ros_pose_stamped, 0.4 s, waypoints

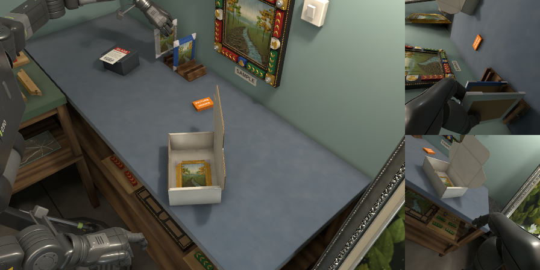R 351 -355 152, 10 4 -99, 90 42 11, 96, tips 15 -12 123, 24 106 124, 6 106 125, -10 40 66, -22 39 59. L 522 634 168, 43 40 -81, -53 84 13, 4, tips 15 -33 124, 23 -52 126, 5 -52 125, -10 -40 61, -21 -40 55. Base. Camera 494 -769 928, 9 71 -70, 99 -13 0
right_pose: {position: {x: 0.3507, y: -0.3554, z: 0.1523}, orientation: {x: 0.534, y: 0.843, z: 0.045, w: 0.031}}
right_gripper: {position: 0.0960}
right_thumb: {thumb_x: 0.0150, thumb_y: -0.0123, thumb_z: 0.1228}
right_index: {index_x: 0.0238, index_y: 0.1058, index_z: 0.1242}
right_middle: {middle_x: 0.0061, middle_y: 0.1064, middle_z: 0.1254}
right_ring: {ring_x: -0.0101, ring_y: 0.0401, ring_z: 0.0663}
right_little: {little_x: -0.0216, little_y: 0.0393, little_z: 0.0594}
left_pose: {position: {x: 0.5215, y: 0.6340, z: 0.1677}, orientation: {x: -0.246, y: 0.919, z: 0.143, w: 0.272}}
left_gripper: {position: 0.0037}
left_thumb: {thumb_x: 0.0152, thumb_y: -0.0330, thumb_z: 0.1242}
left_index: {index_x: 0.0233, index_y: -0.0518, index_z: 0.1259}
left_middle: {middle_x: 0.0053, middle_y: -0.0518, middle_z: 0.1248}
left_ring: {ring_x: -0.0097, ring_y: -0.0401, ring_z: 0.0605}
left_little: {little_x: -0.0208, little_y: -0.0401, little_z: 0.0548}
base: {forward: 0.0000, left: 0.0000, turn_left: 0.000}

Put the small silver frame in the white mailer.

right_pose: {position: {x: 0.3502, y: -0.3557, z: 0.1524}, orientation: {x: 0.534, y: 0.844, z: 0.043, w: 0.031}}
right_thumb: {thumb_x: 0.0150, thumb_y: -0.0124, thumb_z: 0.1228}
right_index: {index_x: 0.0237, index_y: 0.1057, index_z: 0.1238}
right_middle: {middle_x: 0.0062, middle_y: 0.1066, middle_z: 0.1254}
right_ring: {ring_x: -0.0101, ring_y: 0.0403, ring_z: 0.0663}
right_little: {little_x: -0.0213, little_y: 0.0393, little_z: 0.0594}
left_pose: {position: {x: 0.4436, y: 0.5793, z: 0.2002}, orientation: {x: -0.245, y: 0.920, z: 0.140, w: 0.272}}
left_gripper: {position: 0.0000}
left_thumb: {thumb_x: 0.0175, thumb_y: -0.0523, thumb_z: 0.1175}
left_index: {index_x: 0.0205, index_y: -0.0403, index_z: 0.1217}
left_middle: {middle_x: 0.0051, middle_y: -0.0435, middle_z: 0.1207}
left_ring: {ring_x: -0.0097, ring_y: -0.0411, ring_z: 0.0567}
left_little: {little_x: -0.0209, little_y: -0.0402, little_z: 0.0520}
base: {forward: 0.0000, left: 0.0002, turn_left: 0.000}
